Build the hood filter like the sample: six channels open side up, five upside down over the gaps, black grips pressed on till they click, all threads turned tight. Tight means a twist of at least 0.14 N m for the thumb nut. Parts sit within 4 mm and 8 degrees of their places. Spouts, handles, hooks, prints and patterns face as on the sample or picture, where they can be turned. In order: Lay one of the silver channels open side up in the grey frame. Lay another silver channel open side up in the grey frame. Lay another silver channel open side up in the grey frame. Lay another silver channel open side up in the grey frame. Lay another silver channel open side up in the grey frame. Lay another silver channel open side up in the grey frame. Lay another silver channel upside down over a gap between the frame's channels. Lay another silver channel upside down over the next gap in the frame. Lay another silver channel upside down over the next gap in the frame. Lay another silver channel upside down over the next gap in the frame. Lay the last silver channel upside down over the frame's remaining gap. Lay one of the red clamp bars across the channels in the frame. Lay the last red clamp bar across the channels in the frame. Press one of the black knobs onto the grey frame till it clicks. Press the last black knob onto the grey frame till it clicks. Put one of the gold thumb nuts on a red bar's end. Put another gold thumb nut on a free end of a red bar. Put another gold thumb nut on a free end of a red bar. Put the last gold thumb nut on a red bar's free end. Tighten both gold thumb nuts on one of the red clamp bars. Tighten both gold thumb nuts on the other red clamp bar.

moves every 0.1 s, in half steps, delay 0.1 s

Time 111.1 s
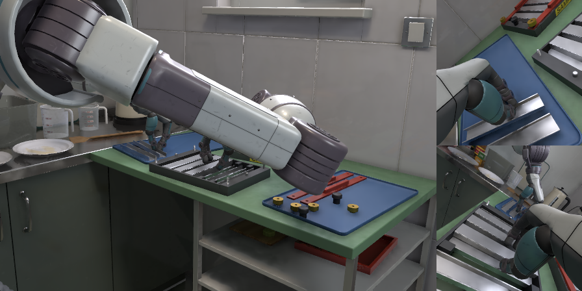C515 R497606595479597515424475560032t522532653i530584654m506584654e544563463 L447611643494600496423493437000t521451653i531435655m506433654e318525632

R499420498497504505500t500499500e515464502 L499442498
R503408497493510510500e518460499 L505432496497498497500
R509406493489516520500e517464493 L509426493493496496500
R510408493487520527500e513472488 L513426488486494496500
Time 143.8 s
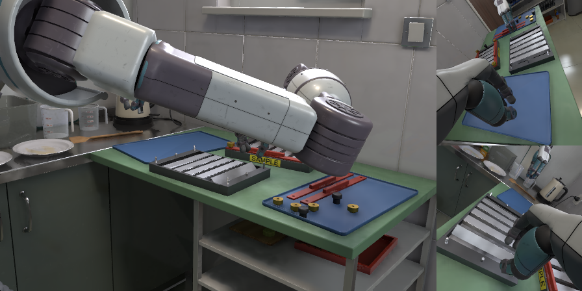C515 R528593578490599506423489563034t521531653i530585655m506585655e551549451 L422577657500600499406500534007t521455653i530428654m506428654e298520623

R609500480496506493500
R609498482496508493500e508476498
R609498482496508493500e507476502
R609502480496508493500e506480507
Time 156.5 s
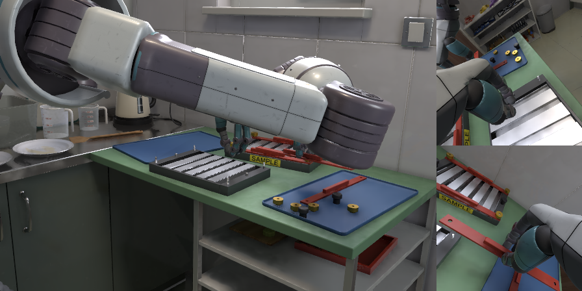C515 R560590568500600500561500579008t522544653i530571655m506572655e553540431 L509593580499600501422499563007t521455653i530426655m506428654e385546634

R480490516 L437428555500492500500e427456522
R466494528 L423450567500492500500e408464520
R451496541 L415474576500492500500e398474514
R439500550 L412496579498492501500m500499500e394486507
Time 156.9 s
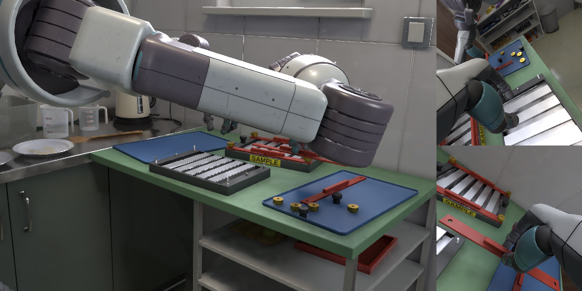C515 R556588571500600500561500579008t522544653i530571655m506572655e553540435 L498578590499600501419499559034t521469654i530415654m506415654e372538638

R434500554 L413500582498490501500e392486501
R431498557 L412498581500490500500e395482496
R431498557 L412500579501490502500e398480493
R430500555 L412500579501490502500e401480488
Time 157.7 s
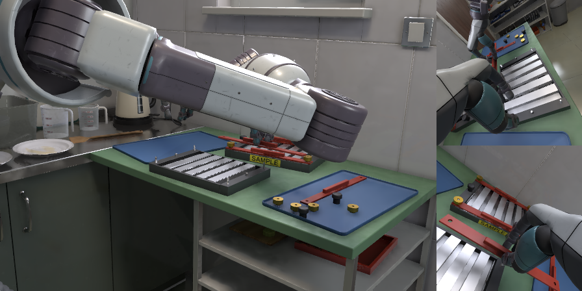C515 R530588592500600500561500579008t522544653i530571655m506572655e551546462 L463577622499600500412499548035t521470654i530415654m505414654e330531636

R432500554 L412500579501490502500e420474475
R435508551 L412500579501490502500e426474473
R443514547 L412500581500490500500e427472470
R452526536 L412500581500492500500
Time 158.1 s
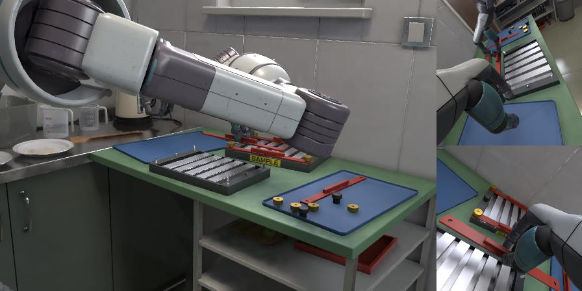C515 R516588604500600500561500579008t522544653i530571655m506572655e547549477 L445577637499600500409499542035t521470654i530415654m505414654e313525631

R464530529 L412500579501492502500
R476532519 L422500570501492502500
R490528509e493510510 L437500557501492502500
R496520501m500490495e498504501 L460500536
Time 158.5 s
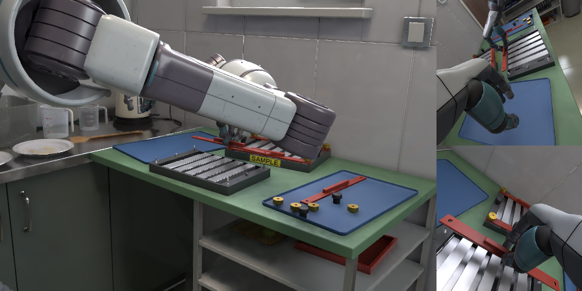C515 R508594610500600500561500579008t522544653i530571655m506572655e543553485 L427578653499600500407500536035t521470654i530415654m505414654e301521625

R502508499 L482500517500498500500
L497500503
R502500499
Rm501493497
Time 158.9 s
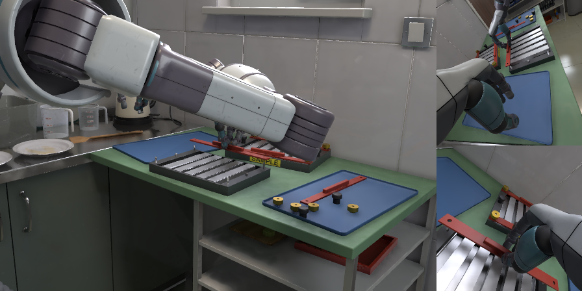C515 R508597610500600500561500579007t522544653i530571654m505571654e543554485 L422577658500600499406500534035t521470654i530415654m505414654e298519623

R499500498
R499506498502498499500
R499512498503496497500
R500514500
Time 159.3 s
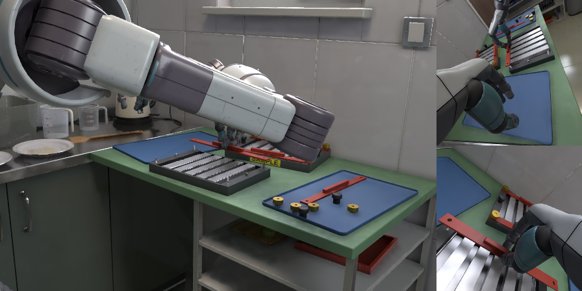C515 R508597610500600500561500579007t522544653i530571654m506571654e543554485 L422577658499600500406500534035t521470654i530415654m505414654e298519623

R498512501
R498508501500498500500
R500506500
R500504500
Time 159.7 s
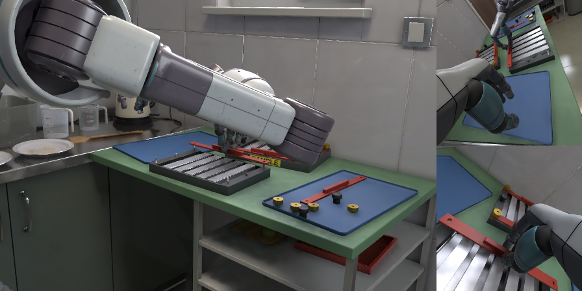C515 R507600610501600501560498580007t522544653i530571654m506571654e542555484 L422577658499600500406500534035t521470654i530415654m505414654e298519623

R500506500
R500510500
R500514500
R500516500
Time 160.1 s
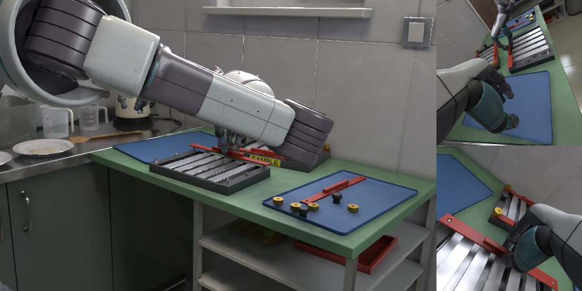C515 R508601610501600501559498580007t522544653i530571654m506571654e542556483 L422577658499600500406500534035t521470654i530415654m505414654e298519623

R498514501
R500510500
R499508498
hold
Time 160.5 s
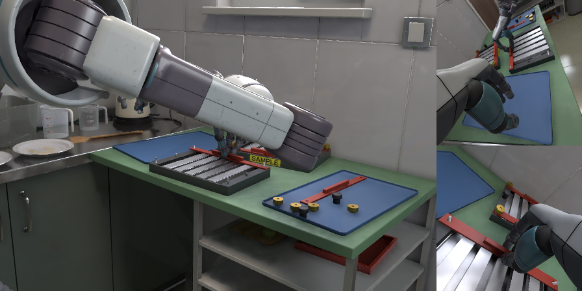C515 R507605610501600501559498581007t522544653i530571654m506571654e542558483 L422577658499600500406500534035t521470654i530415654m505414654e298519623

hold
hold
R501502502t501514496i499490497m500495498
Rt500505499i500497499m500498499
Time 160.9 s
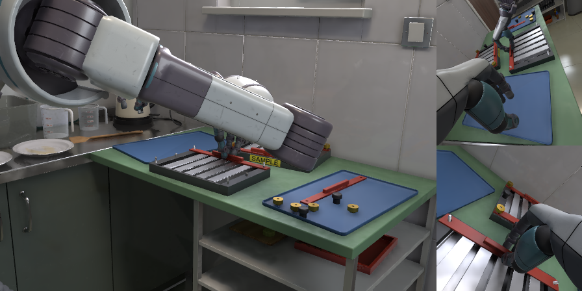C515 R507605610501600502559498580007t522544653i530571654m506571654e542558483 L422577658499600500406500534035t521470654i530415654m505414654e298519623

Rt500499500i500501500m500501500
hold
Ri500501500m500501500
Rt500500499i500501500m500502501
Rt500498500i500503500m500504501
Rt500495500i500506500m500507501
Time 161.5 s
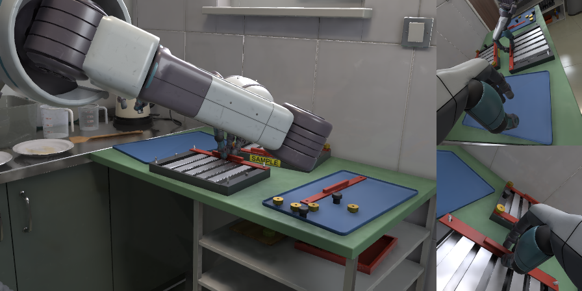C515 R507605610501600502559498580011t522541653i530573655m506572653e542558483 L422577658499600500406500534035t521470654i530415654m505414654e298519623

Ri500505500m500508501
Rt500498500m500508501
R500496500m500502500
R500480500m500499500e505486503
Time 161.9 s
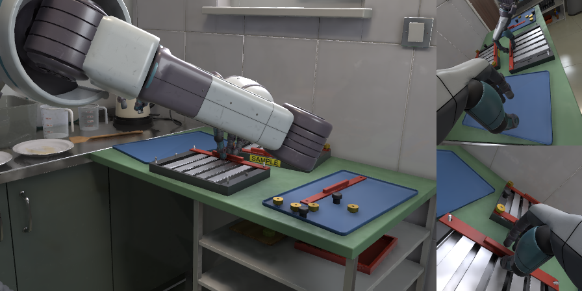C515 R508605610501600501559498580022t522537653i530578655m506580654e542558483 L422577658499600500406500534035t521470654i530415654m505414654e298519623

R501460498i499500500e511476501
R514442490500492500500t499500500e519466486
R530440481500484500500e526462466
R553456468500474500500e532462437
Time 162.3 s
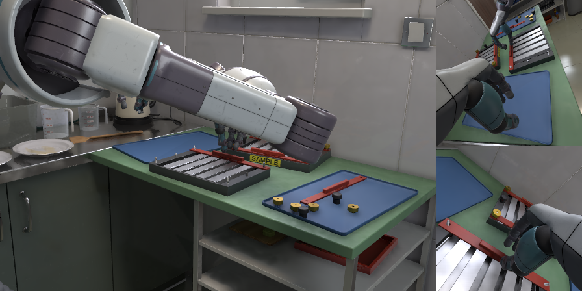C515 R509597609501600502557498582021t522538653i530578655m506579654e543554482 L422578658500600500406500534035t521470654i530415654m505414654e298519623

R569482456499466502500e533468416
R578496451499460502500e530472406
R580498451501460502500e526470408
R578500451500460500500
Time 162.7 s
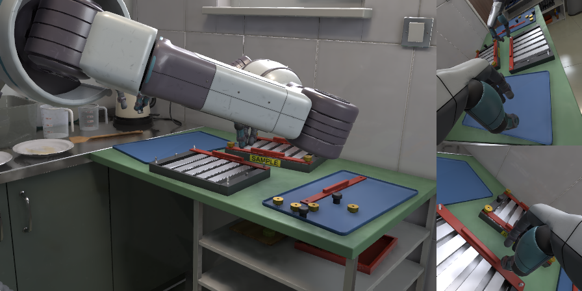C515 R522593601501600501535498594021t521538653i529578655m506579654e550547468 L422577658500600500406500534035t521470654i530415654m505414654e298519623

R576502452500460500500
R576500454501460502500
R578500451501460502500
R578500451499460502500
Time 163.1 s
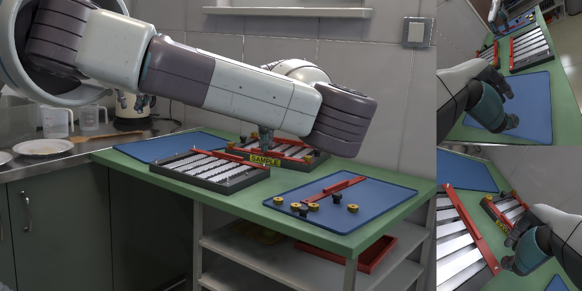C515 R537593591501600502508498600021t521538653i529578655m506578654e553542453 L422577658500600500406500534035t521470654i530415654m505414654e298519623

R578500451498462501500e505478459
R576500452498462501500e503482468
R576500454500460500500e502490477
R576502452500460500500
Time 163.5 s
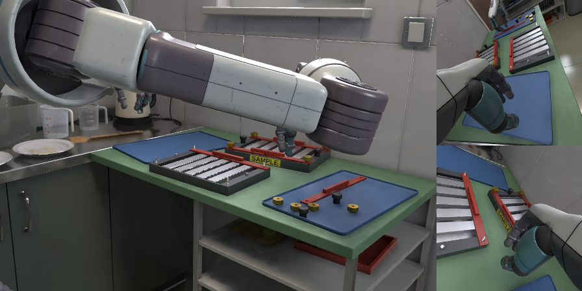C515 R553593582500600501481499598021t521538653i529578655m506578654e554538444 L422577658500600500406500534035t521470654i530415654m505414654e298519623

R576500452498460501500
R574500452498460501500
R574500454498460501500
R574506454498460501500e502496520
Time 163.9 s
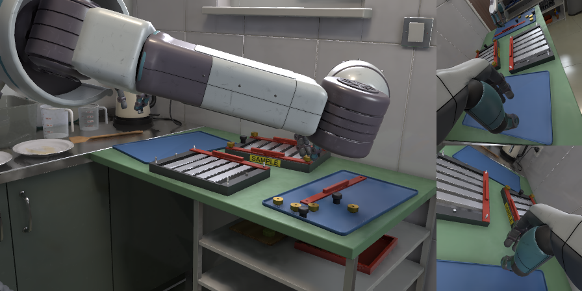C515 R568593572500600502454499589021t521538653i529578655m506578654e554538442 L422577658499600500406500534035t521470654i530415654m505414654e298519623

R574510454498460499500
R565528459498466499500
R553546467498472499500
R530552481498482499500
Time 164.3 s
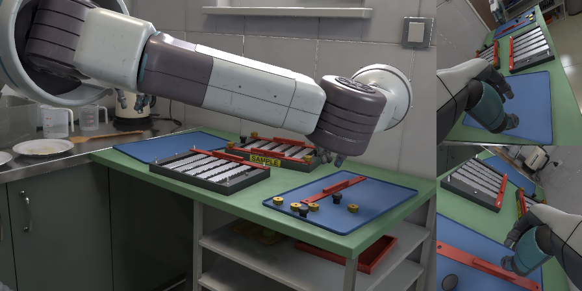C515 R582596563499600501434498575021t521538653i529578655m506578654e554538446 L422577658499600500406500534035t521470654i530415654m505414654e298519623

R513540494
R500522500
R498508501
hold
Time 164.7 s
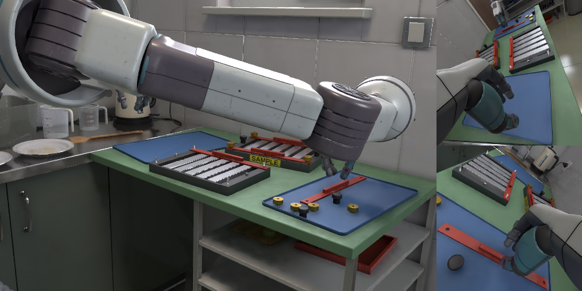C515 R585603562500600501429499571021t521538653i529578655m506578654e553542449 L422577658499600500406500534035t521470654i530415654m505414654e298519623

hold
hold
R500516500498500501500
R499530498
R499538498
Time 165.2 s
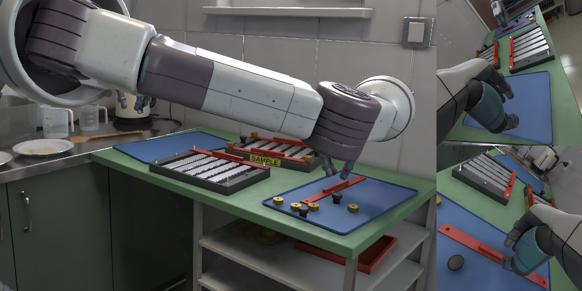C515 R585604562500600500429500571021t521538653i529578655m506578654e553542449 L422577658499600500406500534035t521470654i530415654m505414654e298519623

R502530499e496508501
R500524500e499502502
R500516500
R500510500
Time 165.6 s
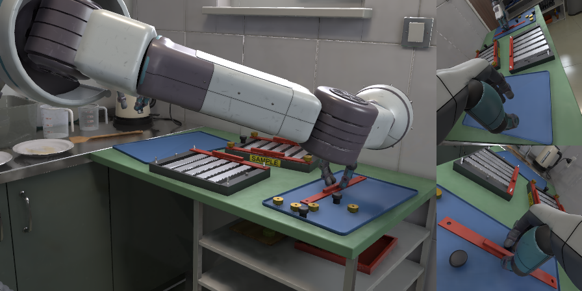C515 R585610562499600500429500571021t521538653i529578655m506578654e552544450 L422577658499600500406500534035t521470654i530415654m505414654e298519623

hold
hold
hold
Rt500502500i500498500m500499500
Rt500505500i500494500m500495500
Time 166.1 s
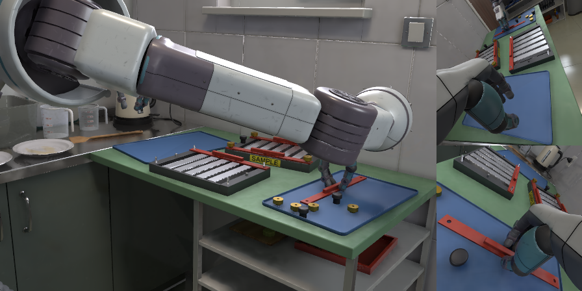C515 R585612562500600500429500571021t521538653i529578655m506578654e552544450 L422577658499600500406500534035t521470654i530415654m505414654e298519623

hold
Rt500505500i500494500m500495500
Rt500504500i500494500m500495500
Rt500499500i500494500m500499500
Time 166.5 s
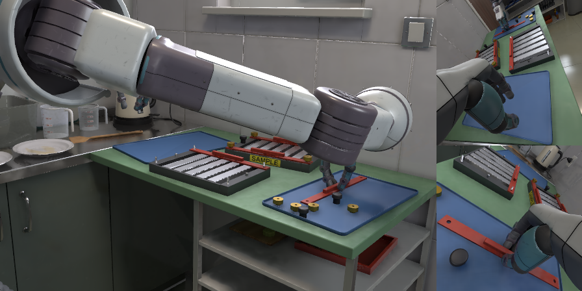C515 R585612562500600500429500571011t521542653i529573655m506574655e552544450 L422577658499600500406500534035t521470654i530415654m505414654e298519623

Rt500504499i500497499m500499499
Rt501513496i500493497m500497498
Rt502521493i500490495m500495497
Rt502522493i500488495
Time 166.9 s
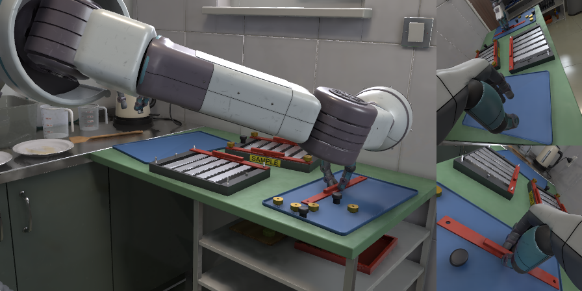C515 R585611562500600500429500571009t521543653i530570655m506573654e552544450 L422577658499600500406500534035t521470654i530415654m505414654e298519623

R500498500i500487495m500493497
R500480500
R500458500
R500430500t502519494m501492497
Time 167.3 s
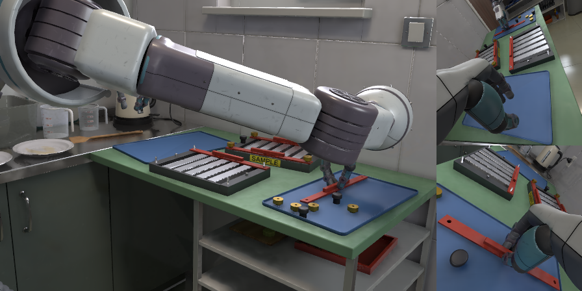C515 R585610562499600500429500571008t521544653i530571655m505573654e552544450 L422578658499600500406500534035t521470654i530415654m505414654e298519623

R496412501500502500500
R478406504500508500500e509460475
R456418506500516500500
R429446507500528500500
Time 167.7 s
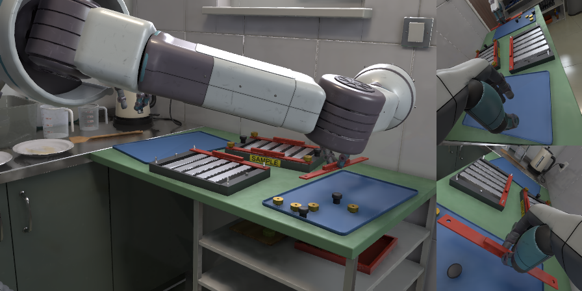C515 R582593562500600500432500573008t522544653i531571655m506573655e554538447 L422577658499600500406500534035t521470654i530415654m505414654e298519623

R410474511500536500500
R397494512501540502500
R394498513501540502500e496494449
R394500513501540502500e496492457
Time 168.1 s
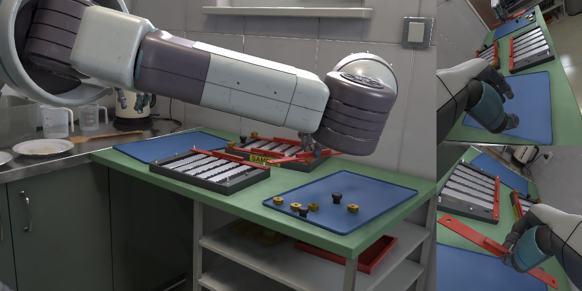C515 R564588564500600499452501588008t522544653i531571655m506573655e554535436 L422577658500600500406500534035t521470654i530415654m505414654e298519623

R394500515502540501500e497492468
R396500515502542501500e497494476
R396500513502542501500
R396498513502540501500
